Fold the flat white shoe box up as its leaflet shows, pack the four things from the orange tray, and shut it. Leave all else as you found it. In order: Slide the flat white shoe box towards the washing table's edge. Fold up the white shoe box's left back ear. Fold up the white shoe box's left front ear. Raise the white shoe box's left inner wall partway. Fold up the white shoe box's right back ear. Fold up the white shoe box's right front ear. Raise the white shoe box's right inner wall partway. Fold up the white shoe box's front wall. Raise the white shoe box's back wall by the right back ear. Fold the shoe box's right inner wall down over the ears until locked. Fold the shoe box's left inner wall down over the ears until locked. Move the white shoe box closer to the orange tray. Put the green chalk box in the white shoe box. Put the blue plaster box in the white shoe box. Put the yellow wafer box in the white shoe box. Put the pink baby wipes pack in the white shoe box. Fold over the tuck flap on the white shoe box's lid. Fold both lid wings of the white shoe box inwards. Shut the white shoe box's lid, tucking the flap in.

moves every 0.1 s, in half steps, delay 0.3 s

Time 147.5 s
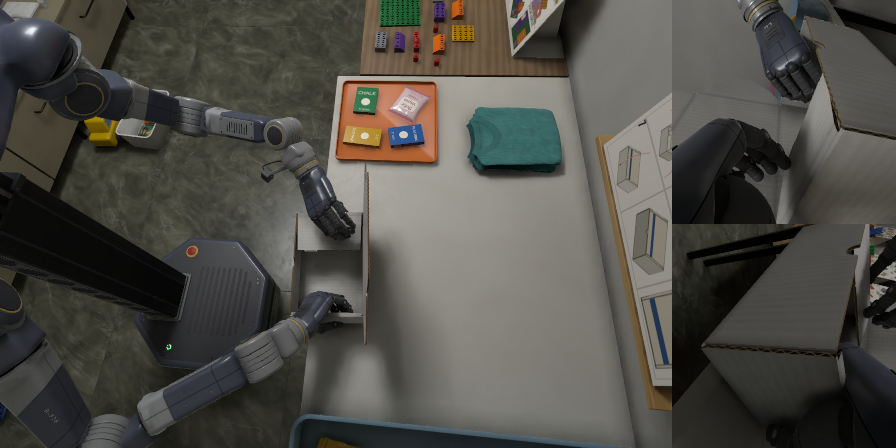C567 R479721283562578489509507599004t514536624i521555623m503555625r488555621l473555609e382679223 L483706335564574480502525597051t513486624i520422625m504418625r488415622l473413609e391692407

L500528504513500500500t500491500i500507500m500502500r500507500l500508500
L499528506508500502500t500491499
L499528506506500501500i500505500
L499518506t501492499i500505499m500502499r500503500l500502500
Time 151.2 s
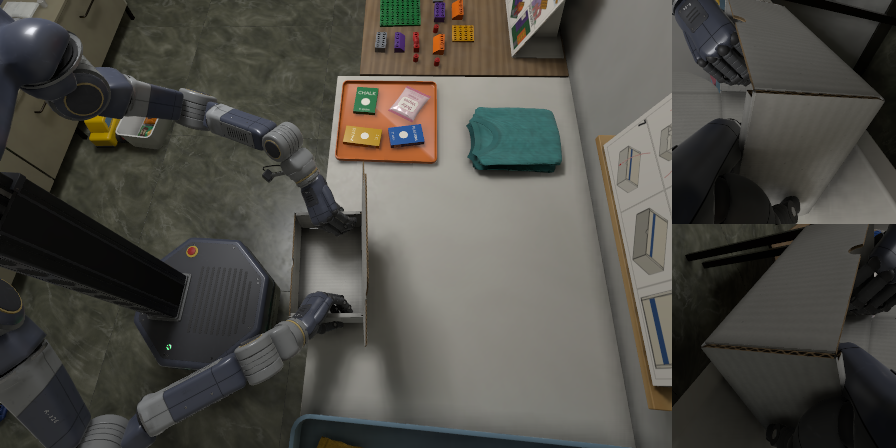C567 R479721283562578491508506600004t514536624i521555623m503555625r488555621l473555609e382679223 L483715341564577499502500600004t515461622i522443624m504441623r488441620l472439609e392691409

Lt502485495i500511496m501504499l500502500
Li500512496
Lt502484494l500502500
Lm500504499l500501500
L500498500t501483494
Li498512495m500504498
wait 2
L498510499t501486495i500511496r500501500l501501500
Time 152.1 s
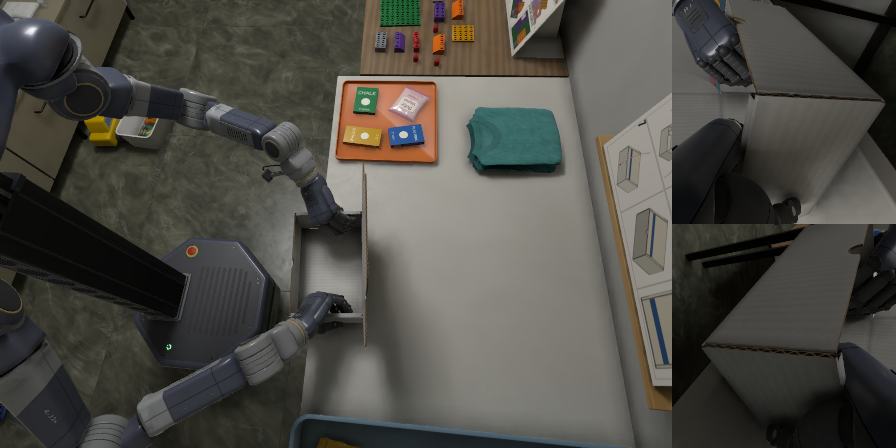C567 R479721283562578491508505600004t514536624i521555623m503555625r488555621l473555609e382679223 L483715340564577499502500600005t514462623i521443625m504442624r488441620l472441609e392690409

L498520499t502487495i500510496
L498526499t501490497i500508497m500503499
L499528497t501491497m500502499
L499530497i500507498l499500500
L499530497t504490497r500499501
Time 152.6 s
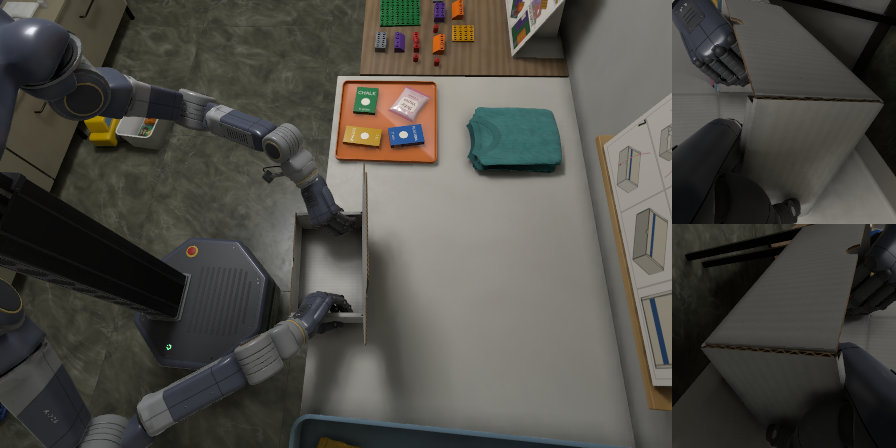C567 R479721283562578490509506599004t514536624i521555623m503555625r488555621l473555609e382679223 L483717341564577499502500600005t513463623i521443624m504442623r488442621l473442609e391691409

L501534498t505488497i500505499m500500501
L500536500t505488497i500504499l500501500
L500536500t505489497r500501500
hold
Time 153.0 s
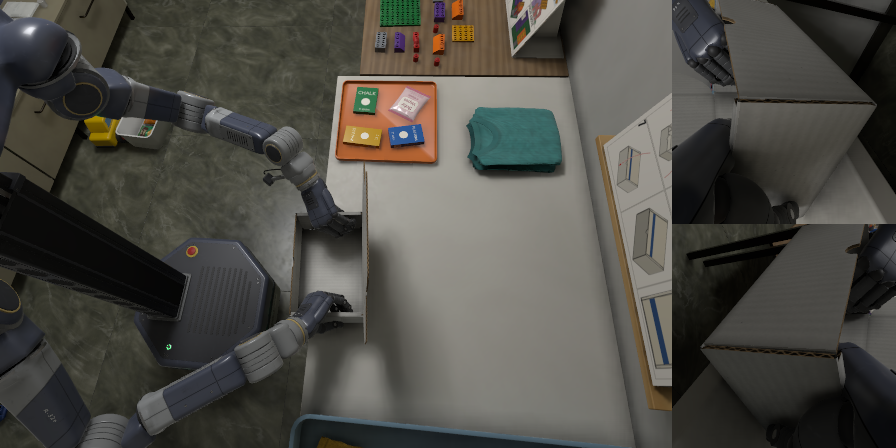C567 R479721283562578489509506599004t514536624i521555623m503555625r488555621l473555609e383679223 L483719340564577498501501600005t511464623i521445624m504443623r488441621l473442609e391692408

hold
L501532498r500501500
L501522498505504494500t505490497
L503514499507504495500
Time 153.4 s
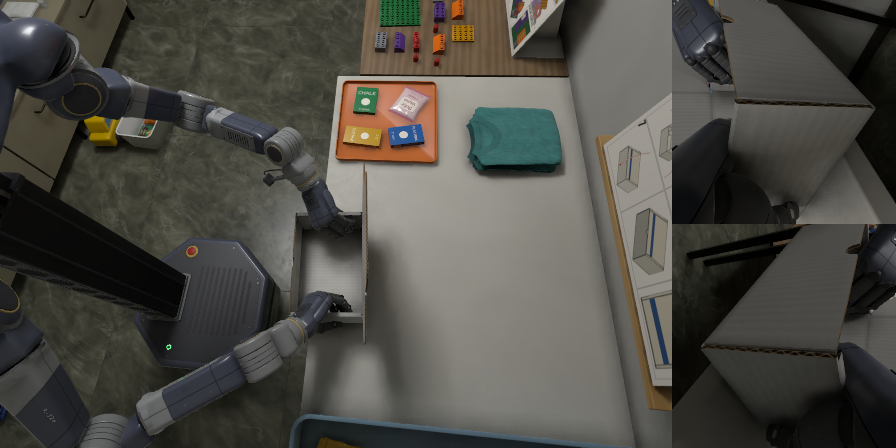C567 R479721283562578489509506599004t514536624i521555623m503555625r488555621l473555609e383679223 L483719340562578499501501600006t511464624i521444625m504443624r488442621l473443609e392691408

L503512499505502494500r500501500
L501512498
Lt503490497
Li500504498
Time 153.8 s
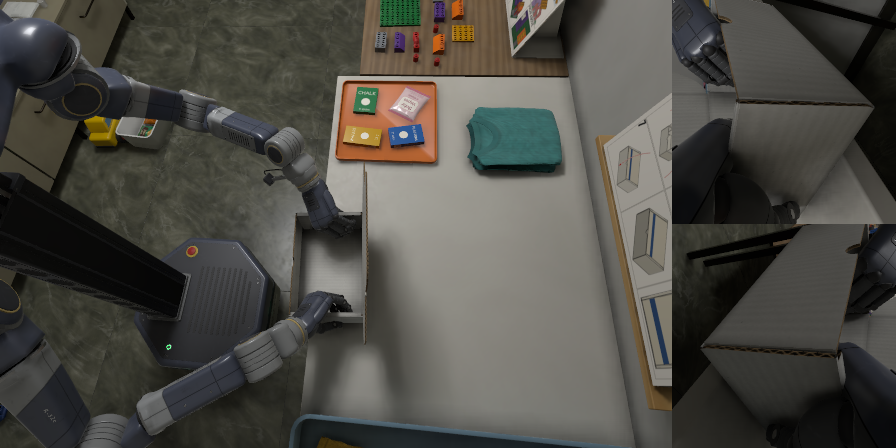C567 R479721283562578489509506599004t514536624i521555623m503555625r488555621l473555609e382679223 L483719340562578501502498600006t512464624i521444625m504443624r488443621l473443609e393691408

R501512503 L501510498t503487496i500506498r500501500l500501500
R507492508504506493500 L507494499502504496500t505477490i499511495m500504498r500503499
R514472512504512493500 L515476501502506496500t506470485i499515493m500506497r500504499l500502500
R512470511 L525472504499508497500t505470485
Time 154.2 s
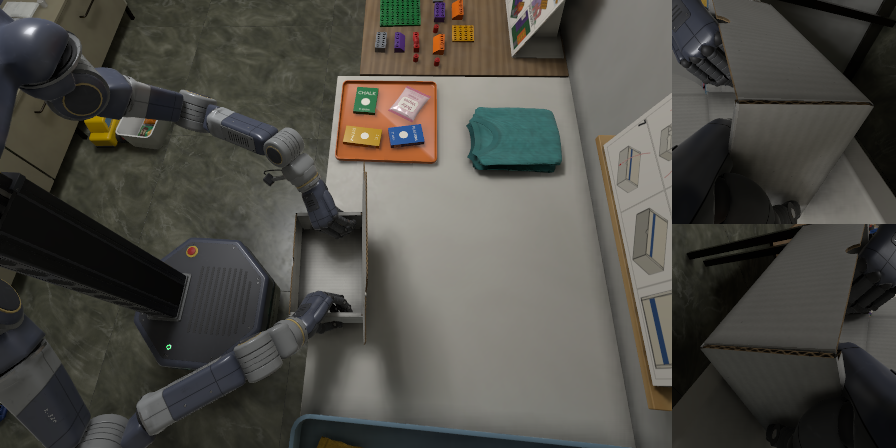C567 R479721283562578489509507599004t514536624i521555623m503555625r488555621l473555609e382679223 L483719340563578501502498600006t513464624i521444625m504442624r488443621l473443609e392691408

L524480501499510497500t505469485i499516493
L513488500499508497500r501504499l500502499
R497496505501502498500
hold
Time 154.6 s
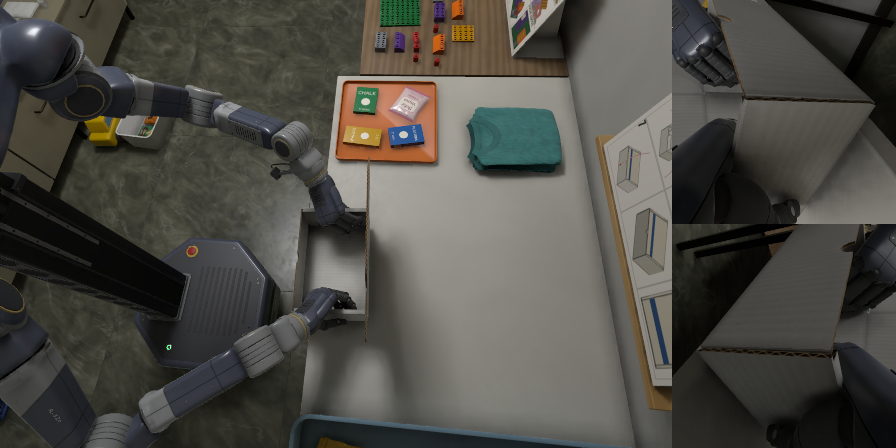C567 R481717284563577487514506599004t514536624i521555623m503555625r488555621l473556609e383679223 L488715341564577498507497600004t513463623i522444624m504444623r487444621l473445609e398687410

hold
hold
B507506500
B518515500
L504504502 B529525500
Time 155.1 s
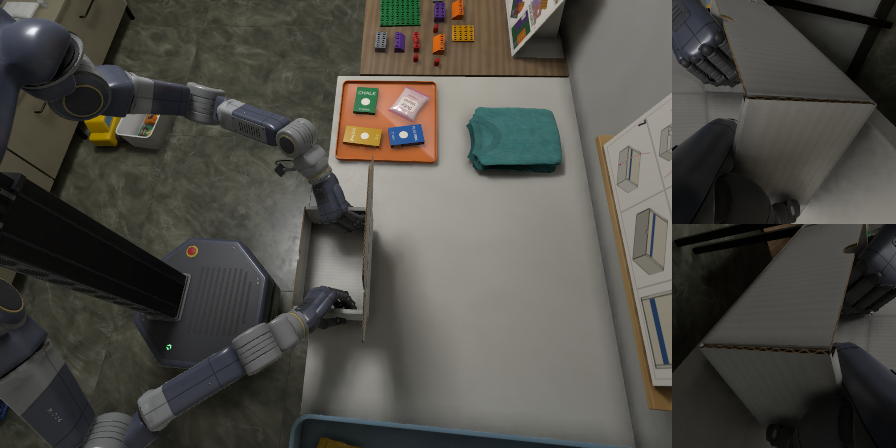C567 R481716284563576486515506599004t514536624i521555623m503555625r488555621l473556609e383679224 L489715341564577497509497600004t513463623i521444625m504444623r488444622l472445609e399687410

B536532501
B540536501
Lt504469485r500504498l501501500 B539535501
B534530500
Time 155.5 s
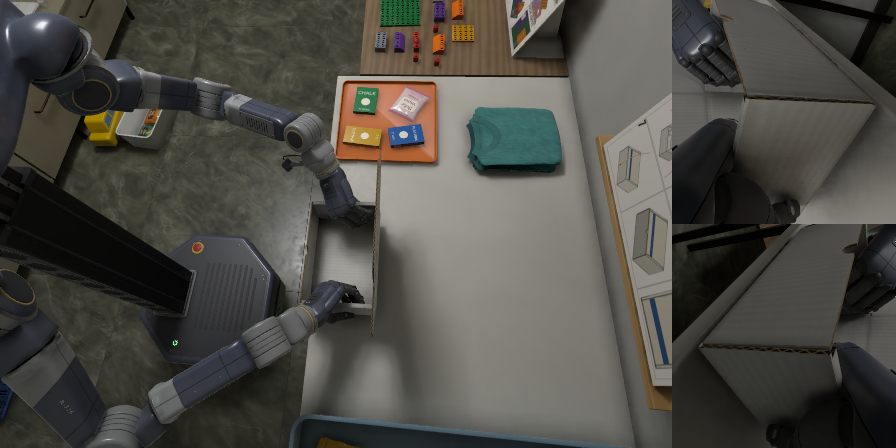C567 R490716291563576486515506599004t514536624i521555623m503555625r488555621l473555609e396679232 L498714347564576497509496600004t513463623i521444625m504444623r488444622l472445609e411687419

B524521500
B512511500
hold
hold
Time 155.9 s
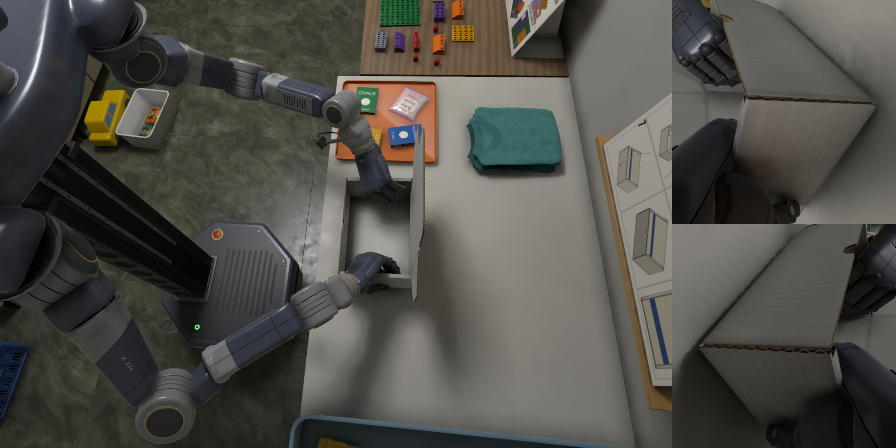C567 R509717305563577486515506599004t514536624i521555623m503555625r488555621l473555609e411679244 L517715361564577497509497600004t513463623i521444625m504444623r487444621l473445609e426687431

hold
hold
hold
hold
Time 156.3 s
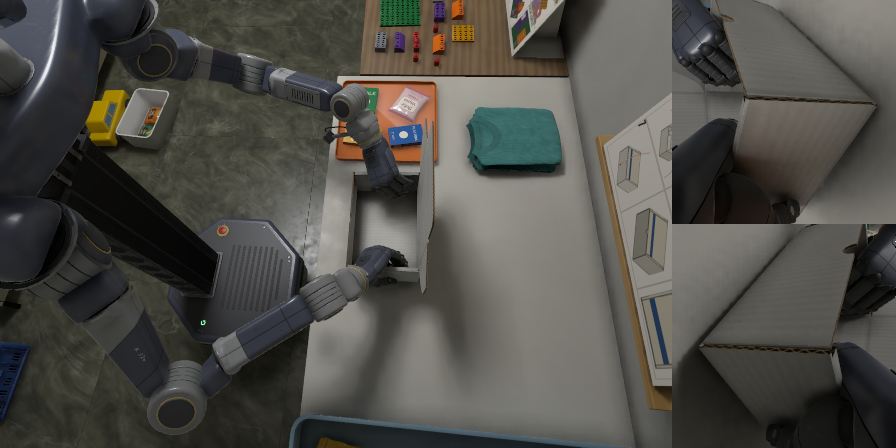C567 R509716305563576486515506599004t514536624i521555623m503555625r488555621l473555609e412679245 L517714362564576497509497600004t513463623i521444625m504444623r487444621l473445609e427687431

hold
hold
hold
R497500501500500500500 L498500499
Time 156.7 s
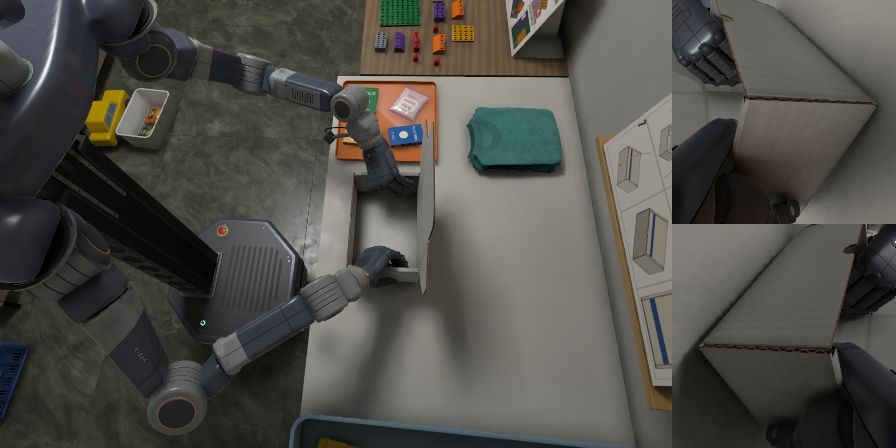C567 R510717305563576486515506599004t514536624i521555623m503555625r488555621l473555609e412679245 L518715362564577497508497600004t513463623i521444624m504444623r487444621l473445609e427687431

R499508502 L499508502
R499516502 L497516501
R497520501 L497520501t503470486m501505499
R498518499t503524490i500493497m501492496r500497499l500499500 L498520499t502477490i499512495m500503499r501503499
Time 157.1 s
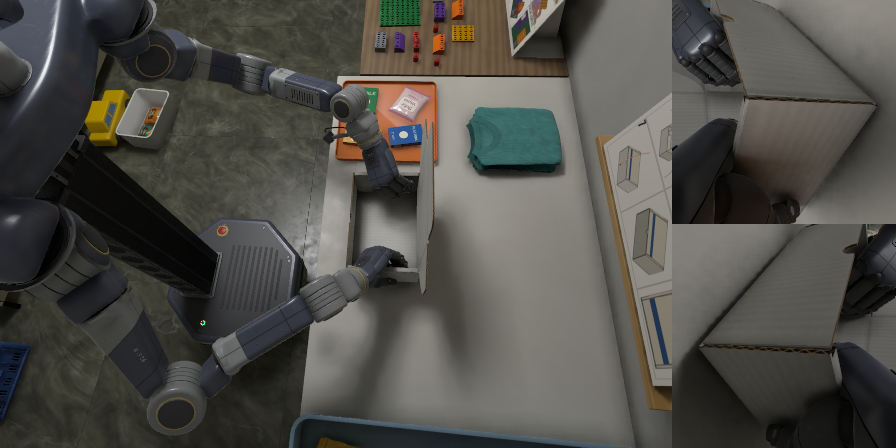C567 R510717305563576485515506599004t514536624i521555623m503555625r488555621l473555609e412679245 L518715362564577497509497600004t513463623i521444625m504444623r487444621l473445609e427687431

R498512499t501509497i500498499m501497499r500499500 L498512499t501492498i500504499m500501500r500501500l500501500
Rt500499500i500501500m500501500r500501500l500501500 Lt500501500i500499500m500499499r500499500l500499500
Rt500498500i500502500m500502500r500502500l500503500 Lt500502500i500498500m500498500r500498500l500498500
Rt500498500i500504501m499503500r500504500l500505500 Lt500503500i500497500m500496500r500496500
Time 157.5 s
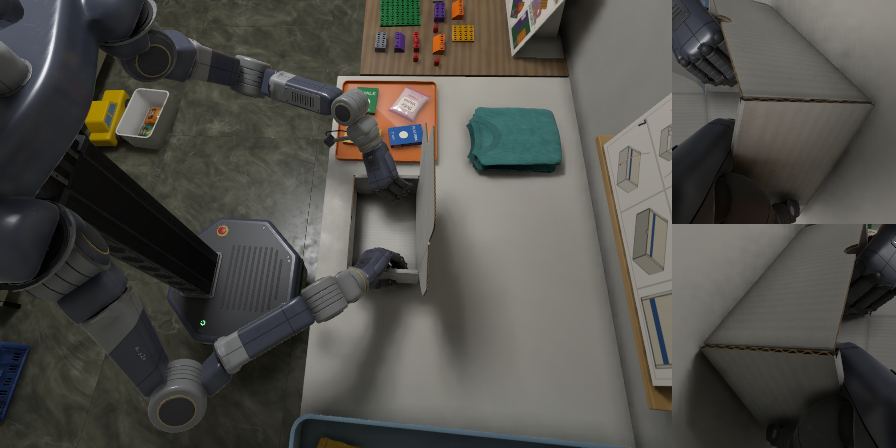C567 R510720305562577486515506599004t514536624i521555623m503555625r487555622l473555609e412680246 L518718362564577497508497600004t512463623i521444625m504444624r488444621l473445609e426688430

Rt500497500i500505501m500504500r500505500l500505500 Lt500503499i500496500m500495500r500495500l500495500
Rt500492500i500511502m500510500r500509500l499511500 Lt501508500i500492501m500492501r500491500l499488500
Rt501491500m501509500r500508500l500510500 Lt502507500i500493500r500492500
Rt501492500i500505501r500506500 Lt502505501i500494500l500492500
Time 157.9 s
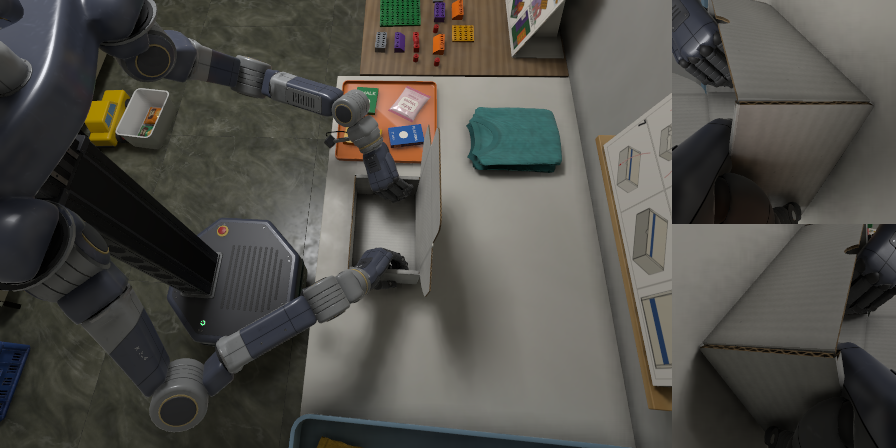C567 R510720306561578486515506599010t514533624i521558623m503558626r487558622l473559609e412680246 L518719362563577497508497600011t512467624i521442625m504441624r487441622l473443609e426688430

Rl500503500 Lm500498501
R496500498i500503501m500504500r500504500l500504500 L497496501t501503500i500495500m500496500r500496500l501495500
R492462498t500491500i500512500m500512500r500511500l500512500 L495458502t501511500i500488500m500488500r500489500l500488500
R489418499r500511500l500512500 L491414504t500504500i500496500m500496500r500496500l500496500
